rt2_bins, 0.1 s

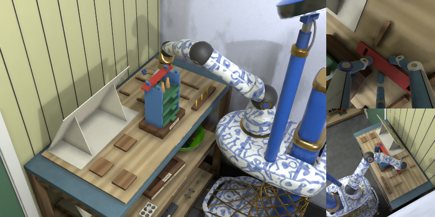R 563 70 35, -1 41 -91, 4 -91 -41, 46, tips 0 -30 147, 27 16 147, -27 16 147. Base. Camera -275 1302 1290, 41 -63 -67, -84 -55 0

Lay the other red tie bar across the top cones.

0 128 127 127 128 128 128 196 128 123 128 131 129 128 125 129 128 128 128 128
